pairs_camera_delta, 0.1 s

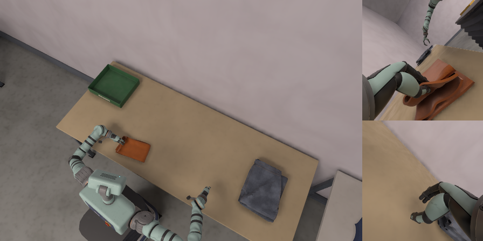R 164 499 1767, 7 33 94, 59 -77 23, 36, tips 13 15 105, 17 63 105, 4 63 105. L -462 182 2013, 47 54 70, -81 -4 58, 0, tips 12 -29 104, 18 -42 106, 4 -42 107. Base. Camera 2741, 2 -44 -90

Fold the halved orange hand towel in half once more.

R: grip=+1 thumb thumb_x=+0 thumb_y=+0 thumb_z=+0 index index_x=+0 index_y=+0 index_z=+0 | L: position x=-6 y=+0 z=+8 rotation rx=-0.1 ry=+0.2 rz=-0.1 grip=-1 thumb thumb_x=+5 thumb_y=-32 thumb_z=-15 index index_x=-4 index_y=+24 index_z=-13 middle middle_x=+0 middle_y=+13 middle_z=-8 | base forward=+0 left=+0 turn_left=+0.0
